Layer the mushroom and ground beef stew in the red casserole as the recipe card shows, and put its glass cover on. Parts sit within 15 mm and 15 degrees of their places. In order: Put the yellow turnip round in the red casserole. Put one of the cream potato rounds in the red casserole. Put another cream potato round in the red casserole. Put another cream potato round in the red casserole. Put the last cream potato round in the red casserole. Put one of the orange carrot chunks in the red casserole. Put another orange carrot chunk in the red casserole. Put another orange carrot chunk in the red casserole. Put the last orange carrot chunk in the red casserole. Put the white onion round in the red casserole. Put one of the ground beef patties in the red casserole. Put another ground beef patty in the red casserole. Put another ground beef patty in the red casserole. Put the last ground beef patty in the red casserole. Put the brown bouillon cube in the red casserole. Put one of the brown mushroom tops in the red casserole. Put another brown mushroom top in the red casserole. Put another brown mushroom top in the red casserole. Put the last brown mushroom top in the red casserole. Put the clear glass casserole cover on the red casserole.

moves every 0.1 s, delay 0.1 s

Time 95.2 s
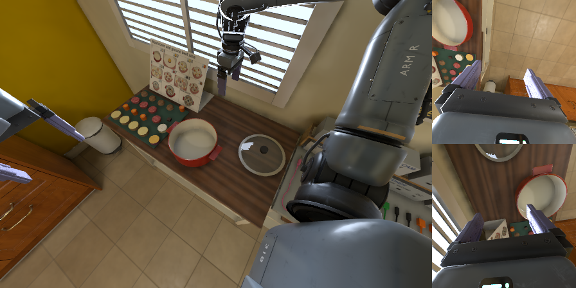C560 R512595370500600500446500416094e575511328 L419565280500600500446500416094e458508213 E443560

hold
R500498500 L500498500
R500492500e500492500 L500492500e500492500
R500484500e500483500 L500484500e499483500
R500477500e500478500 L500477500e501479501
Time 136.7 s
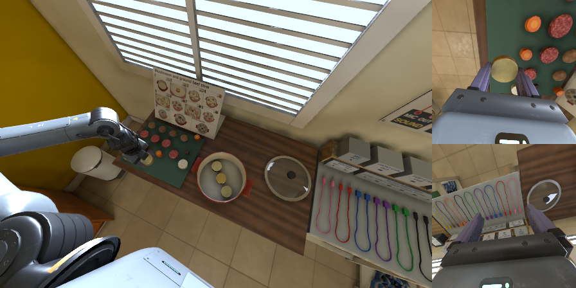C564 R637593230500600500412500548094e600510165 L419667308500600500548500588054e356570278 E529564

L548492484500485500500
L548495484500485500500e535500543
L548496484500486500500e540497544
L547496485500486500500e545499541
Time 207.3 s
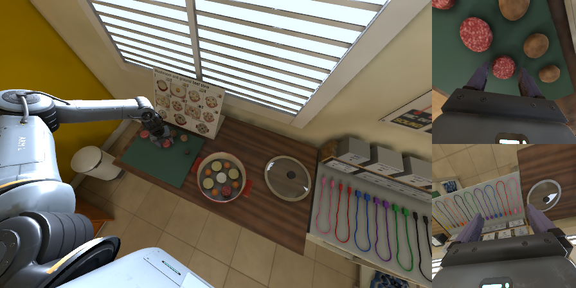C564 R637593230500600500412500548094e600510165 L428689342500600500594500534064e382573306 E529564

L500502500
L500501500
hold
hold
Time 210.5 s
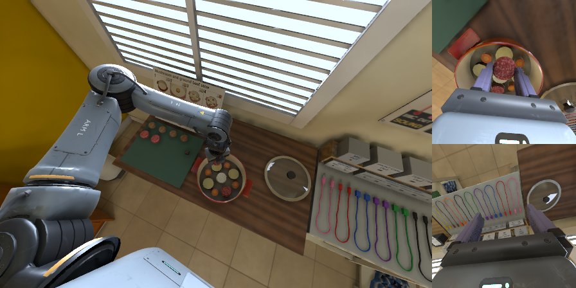C564 R637594230500600500412500548094e600510165 L501666307500600500594500534047e435569322 E529564

L500508500
L500517500
L500527499
L500533500
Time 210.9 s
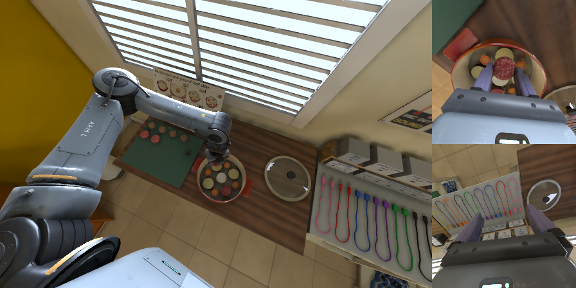C564 R637594230500600500412500548094e600510165 L501672307500600500594500534047e436571322 E529564

L500531499
L499525500
L500517500
L501510500500500500510
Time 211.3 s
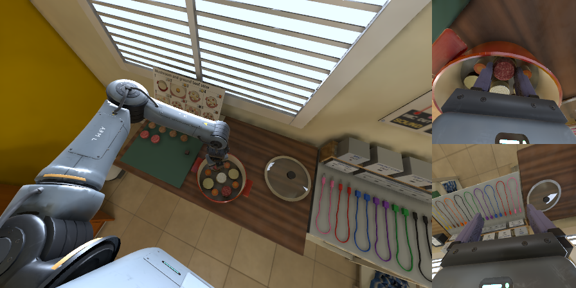C564 R637594230500600500412500548094e600510165 L500684307500600500594501534047e438579321 E529564

L500504500500500500508
hold
hold
hold
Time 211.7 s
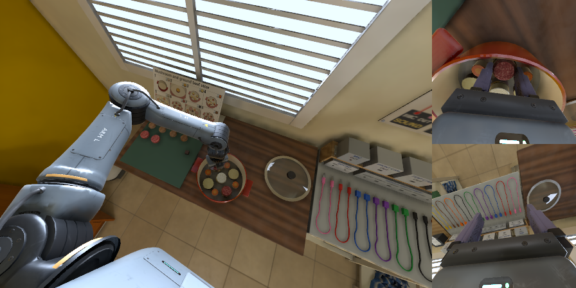C564 R637594230500600500412500548094e600510165 L501686307500600500594500534054e438581321 E529564

hold
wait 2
L500492500
L500483500
L500470500e495480503
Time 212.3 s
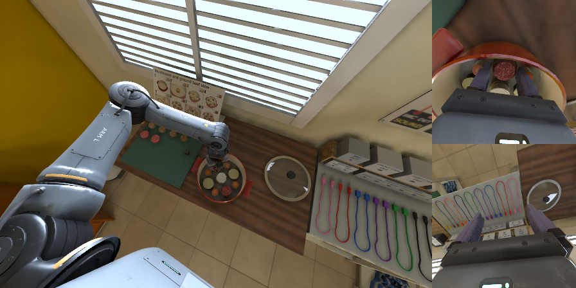C564 R637594230500600500412500548094e600510165 L501685307500600500594500534055e438580321 E529564

L499461500e493475503
L492461504e486477502
L483468508500499500508e477480502
L471479514500498500500
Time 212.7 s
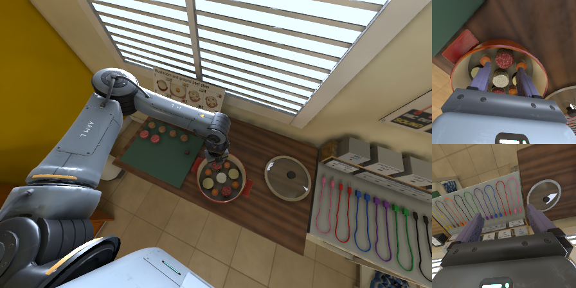C564 R637594230500600500412500548094e600510165 L499669308500600500594500534055e434571322 E529564

L459488519500497501500
L455494521500495500500
L453499522500493500500
L453501521500492500500
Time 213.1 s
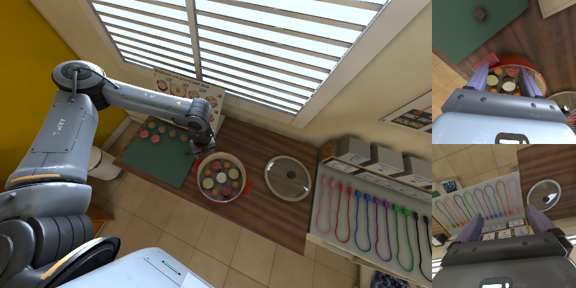C564 R637593230500600500412500548094e600510165 L483662316500600500592500539063e415566320 E529564

L454500521500492500500e458498485
L454501522500492501500e461496485
L454502522500492500500
L454503522500493500500
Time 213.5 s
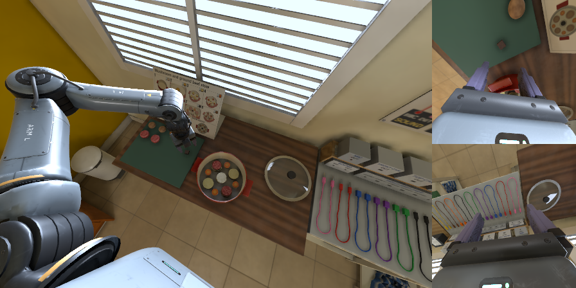C564 R637593230500600500412500548094e600510165 L462662325500600500587500550063e396566314 E529564

L453504521500493501500
L454504522500492500500
L454506522500492500500
L454508521500492500500
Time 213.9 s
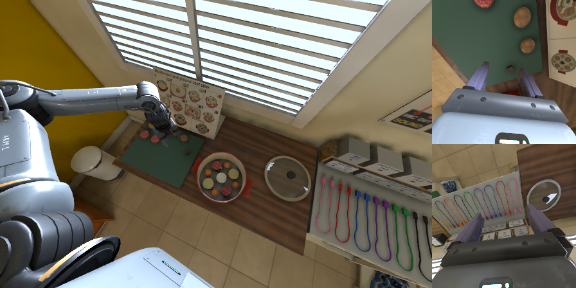C564 R637594230500600500412500548094e600510165 L441664335500600500580500560063e381567305 E529564

L455510521500492500500
L456514521500492501500
L459518520501492501500
L468522515501492500500
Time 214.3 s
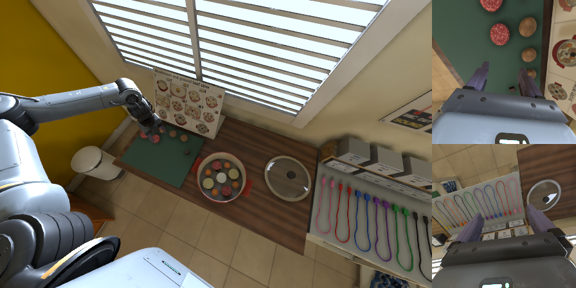C564 R637594230500600500412500548094e600510165 L421669345500600499572501569063e373570299 E529564

L477524510500493500500e501502501
L488519506500494500500
L496512503501496500500
L499507500
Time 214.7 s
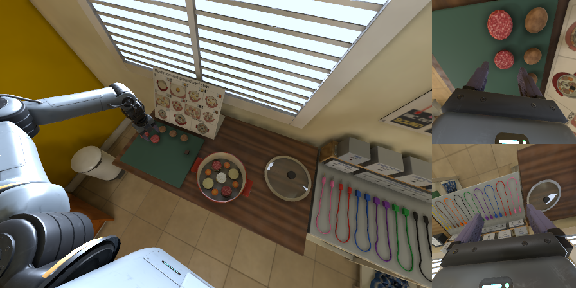C564 R637593230500600500412500548094e600510165 L410678350500600500564500577063e373571299 E529564

hold
hold
hold
L501505500500499500500
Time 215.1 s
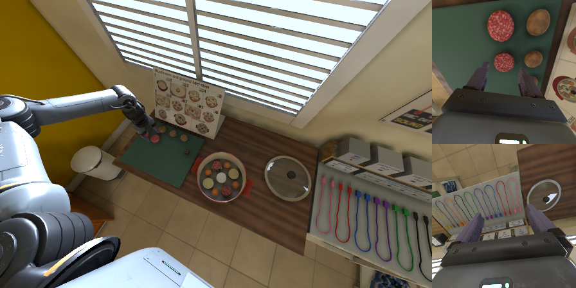C564 R637593230500600500412500548094e600510165 L410680350500600500563500578063e373571299 E529564

L502511500
L502517500
L500519501
L499515500
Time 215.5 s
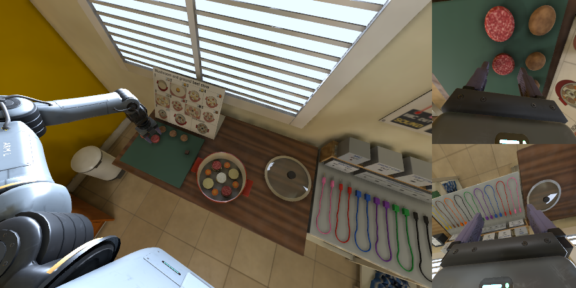C564 R637593230500600500412500548094e600510165 L411686350500600500562500578063e375573301 E529564

L500509500500500500480
L500504500
L500502500
hold
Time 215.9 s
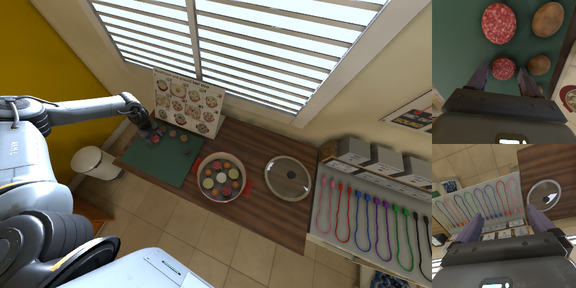C564 R637593230500600500412500548094e600510165 L411689350500600500562500578057e377574302 E529564

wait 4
L500500500500500500495
hold
hold
L500493500
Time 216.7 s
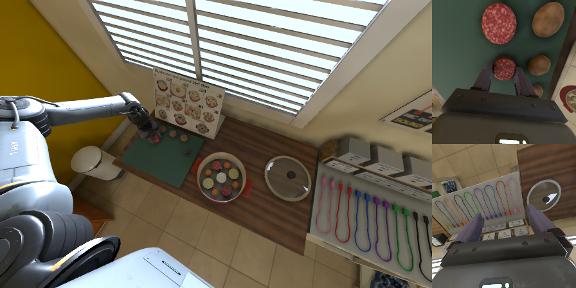C564 R637593230500600500412500548094e600510165 L411689350500600500562500578048e377574302 E529564

L501483499
L505470496
L512462491
L521464483500497500500
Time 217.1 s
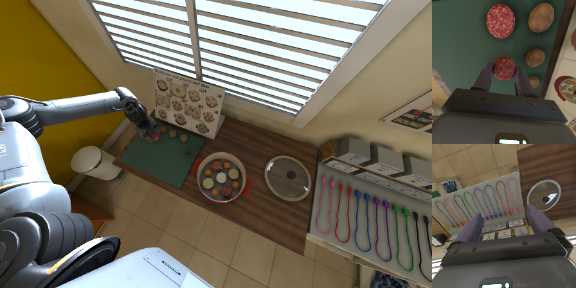C564 R637593230500600500412500548094e600510165 L412679348500600500562500578047e374572300 E529564

L530471476500494500500
L536478471499490500500
L538484469499486500500e506495507
L539488468499485500500e510494511
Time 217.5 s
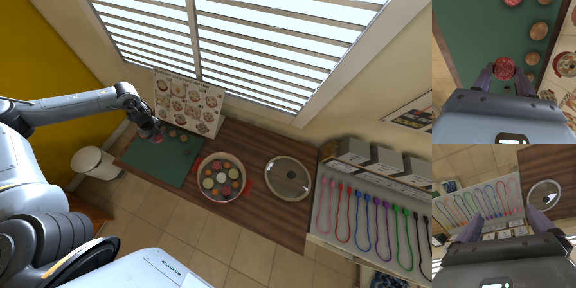C564 R637593230500600500412500548094e600510165 L426667337500600501552500585047e371570297 E529564

L540491467499486500500e514496513
L540493467500486500500e517498515
L540494467500485500500e521498518
L540496468499485500500e527500521
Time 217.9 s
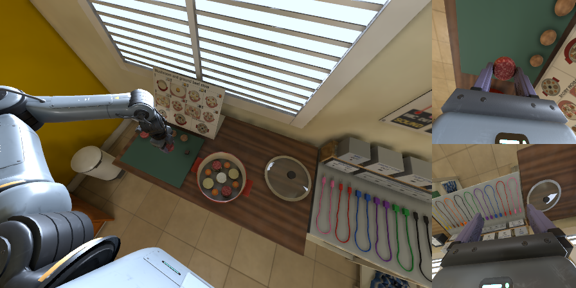C564 R637593230500600500412500548094e600510165 L444663323500600501532499595047e377568303 E529564

L540498467499485500500e531500521
L540498467500485500500e536500522
L540499467500485500500e541499522
Re500500501 L540500467500486499500e548493520
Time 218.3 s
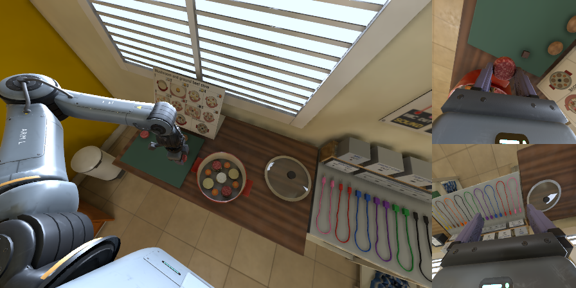C564 R637593230500600500412500548094e600510165 L461662308499600501510499600047e392568312 E529564

L540500467500486499500e552492518
L540500468499485500500e554496515
L539500468499485500500e559494510
L534503472500485500500e554495506
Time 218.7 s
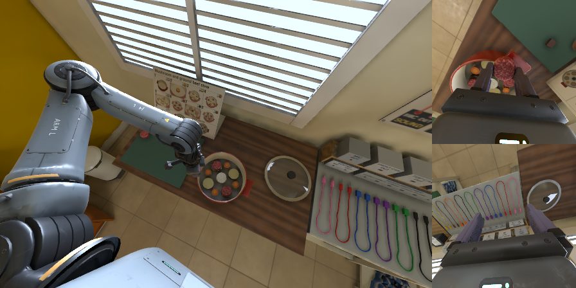C564 R637593230500600500412500548094e600510165 L479662293500600500487500599047e415565320 E529564

L527505478500485500500
L518507486499488499500
L509508492500492499500
L503505497500496500500
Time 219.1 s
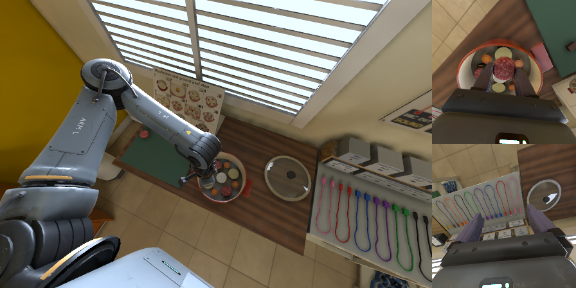C564 R637593230500600500412500548094e600510165 L490665285500600500468500595047e434566322 E529564

hold
hold
hold
L500508500
L500517501
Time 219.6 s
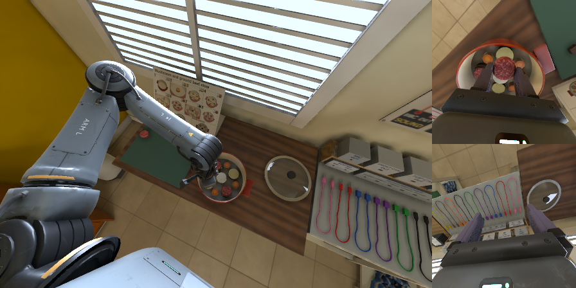C564 R637593230500600500412500548094e600510165 L490666284500600500466500594047e435567322 E529564

L500527501
L500533501
L499531500
L500524501e503514498
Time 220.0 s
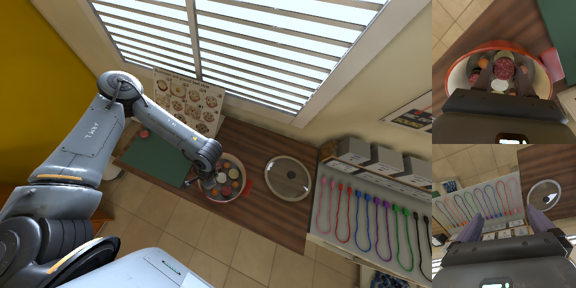C564 R637593230500600500412500548094e600510165 L490677285500600500466500594047e436575321 E529564

L500517501e503507499
L500510500500500500510
L500504500500500500508
hold
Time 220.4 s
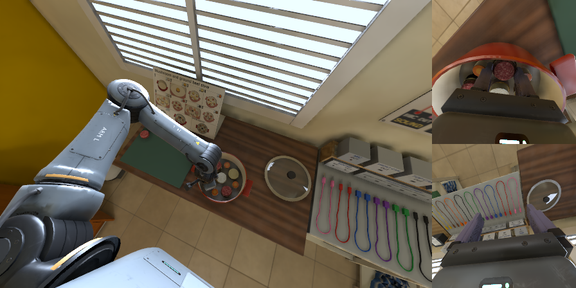C564 R637593230500600500412500548094e600510165 L490685285500600500466500594047e438579321 E529564

hold
hold
hold
L500500500
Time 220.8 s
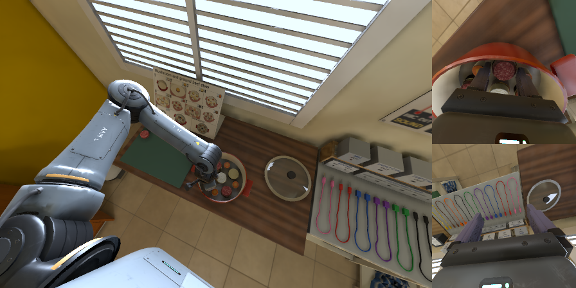C564 R637593230500600500412500548094e600510165 L490686285500600500466500594055e438580321 E529564

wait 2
L500491500
L500481500
L500468501
L498459501
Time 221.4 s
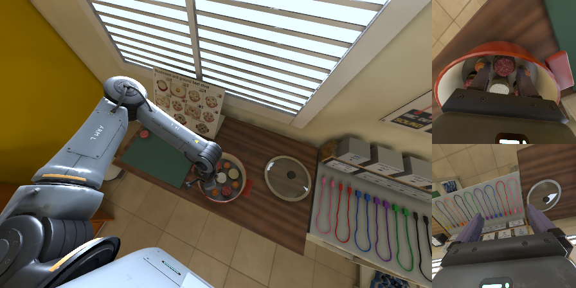C564 R637593230500600500412500548094e600510165 L490680285500600500466500594055e437577321 E529564

L490461507
L481469514500500500508e471474500
L469480523
L461489530
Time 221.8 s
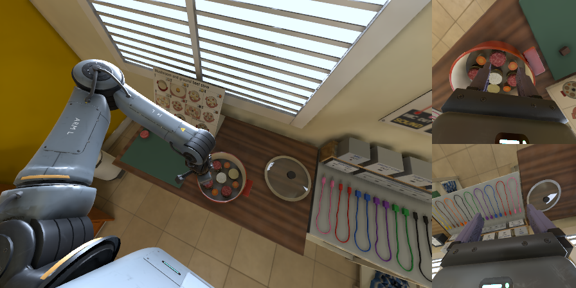C564 R637594230500600500412500548094e600510165 L484664290500600500466500594055e428566322 E529564

L457496531
L456500532
L456501533
L456500533e451499477
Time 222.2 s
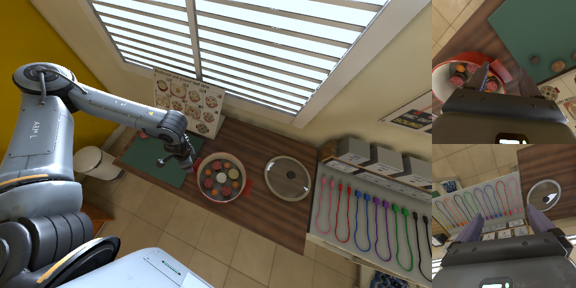C564 R637594230500600500412500548094e600510165 L465663304500600500466500594063e402564317 E529564

L457501532e458498477
L457501532
L457502533
L456503532
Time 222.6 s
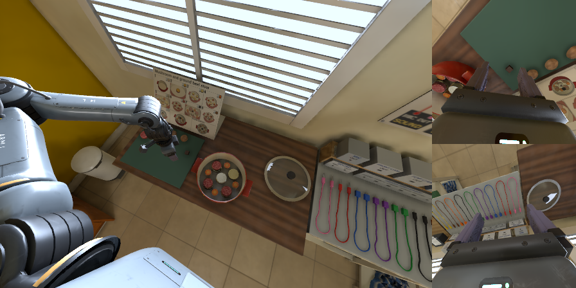C564 R637594230500600500412500548094e600510165 L446663319500600500466500594063e382565306 E529564

L457503532
L457504532
L457505532
L457506532
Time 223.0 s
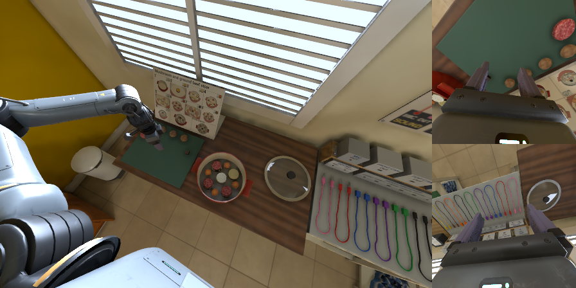C564 R637594230500600500412500548094e600510165 L426665333500600500466500594063e371567297 E529564

L457507532
L457509532
L458513531
L461516530
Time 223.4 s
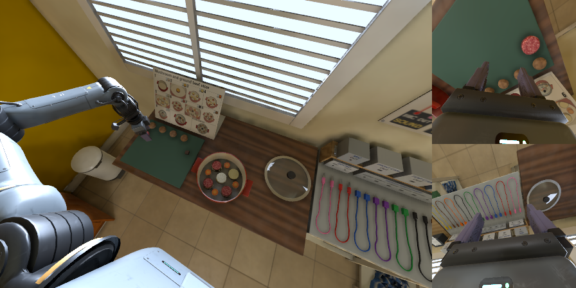C564 R637594230500600500412500548094e600510165 L407669347500600500466501594063e368569293 E529564

L468520525
L476523519
L486520510
L495514504
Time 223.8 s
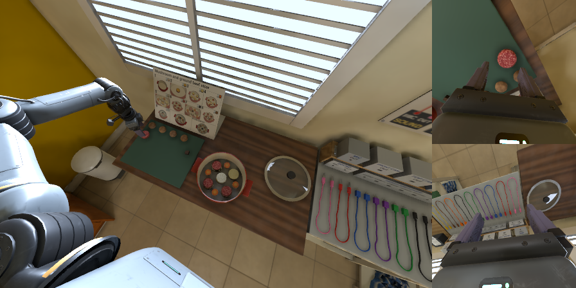C564 R637594230500600500412500548094e600510165 L393678357500600500466500594063e371571297 E529564

L499507501
hold
hold
hold
hold
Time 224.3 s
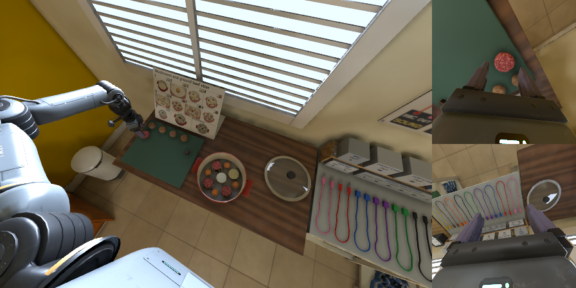C564 R637594230500600500412500548094e600510165 L393681358500600500466500594063e372572298 E529564

hold
L501506501
L501512501
L501517501
L500518500
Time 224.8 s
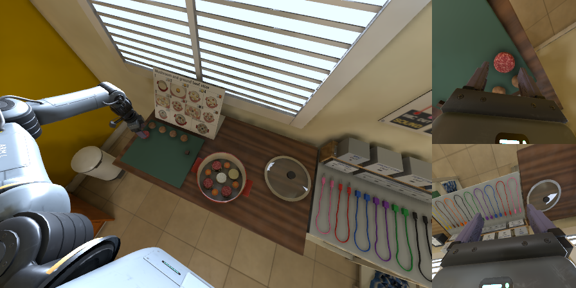C564 R637594230500600500412500548094e600510165 L393683358500600500466500594063e374573299 E529564

L500515500
L499509500500500500480
L500504500
L500502500
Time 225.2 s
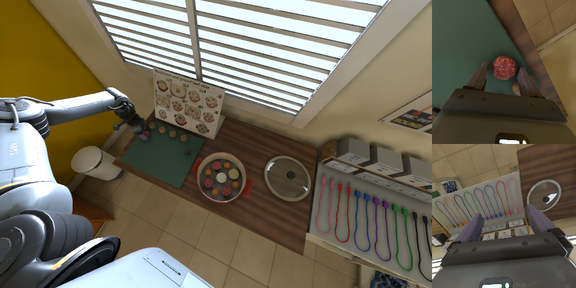C564 R637594230500600500412500548094e600510165 L393689358500600500466500594063e376575301 E529564

L500501500
hold
hold
hold
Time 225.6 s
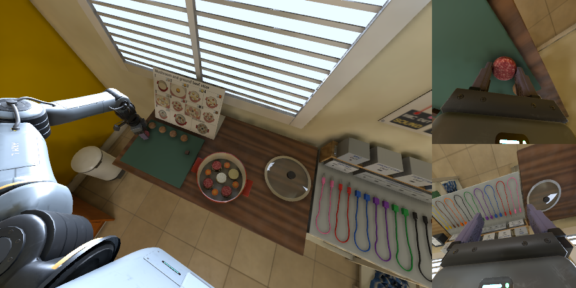C564 R637594230500600500412500548094e600510165 L393690358500600500466500594050e376575301 E529564

hold
hold
L500492500500500500495
L501482499
L507470497
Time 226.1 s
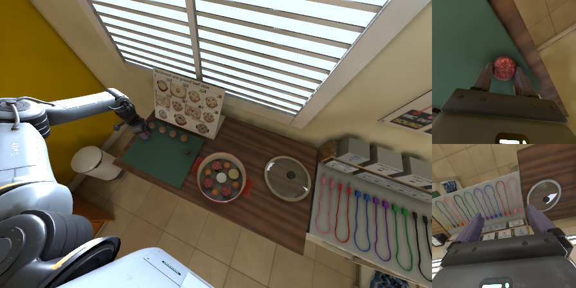C564 R637594230500600500412500548094e600510165 L393689358500600500466500594048e376575301 E529564

L516464493
L528466487
L539472482
Re499500500 L545480479e502492502
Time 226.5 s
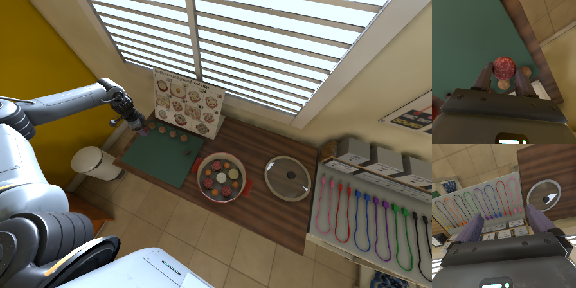C564 R637594230500600500412500548094e600510165 L400674355500600500466500594047e371571297 E529564

L546485479
L547488479
L548491477
L549493477
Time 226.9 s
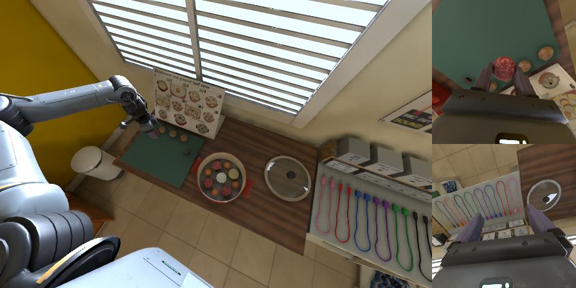C564 R637594230500600500412500548094e600510165 L421667345500600500466499594047e373568299 E529564

L548494478e520494517
L548495477e526493519
L549496478
L548497477
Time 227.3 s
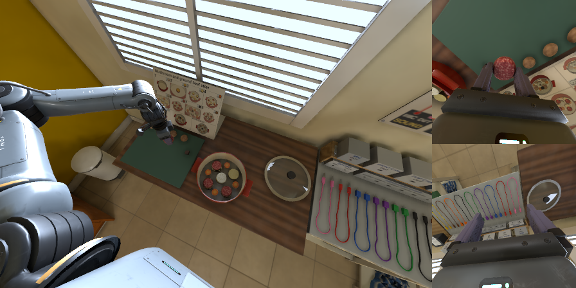C564 R637594230500600500412500548094e600510165 L442664335500600500466500594047e382566306 E529564

L548497477
L548498478e538497519
L549499478e542498518
L549500478e544500516
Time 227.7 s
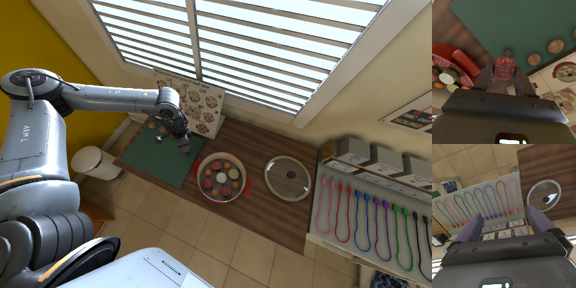C564 R637594230500600500412500548094e600510165 L464663325500600500466500594047e398565315 E529564

L548500477e547501513
L549499477e550500510
L549500478
L548500478
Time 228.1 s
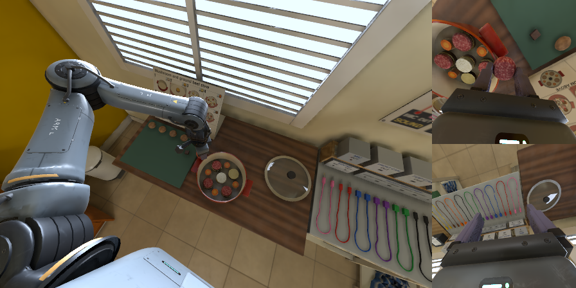C564 R637593230500600500412500548094e600510165 L486662315500600500466500594047e419565321 E529564

L548500477e553492500
L548500477e554492496
L548500479e552499492
L541503480e542504492
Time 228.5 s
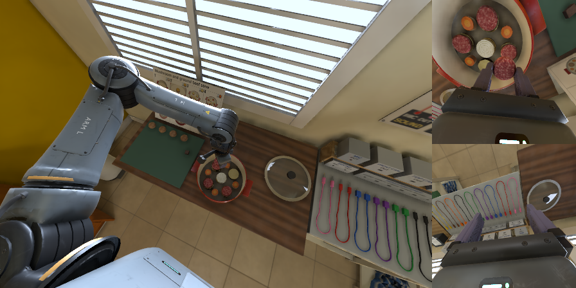C564 R637593230500600500412500548094e600510165 L508662304500600500466500594047e443564321 E529564

L535505484e534505492
L522508489
L511508495
L504504499
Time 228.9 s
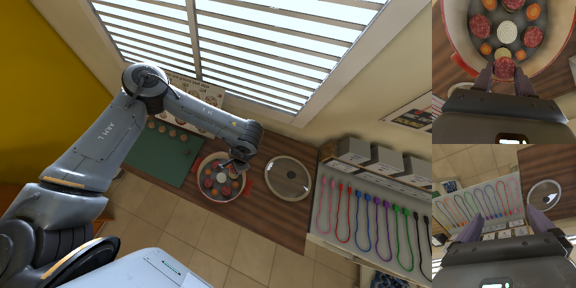C564 R637593230500600500412500548094e600509165 L523664297500600500466500594047e459566317 E529564

hold
hold
hold
L500508500
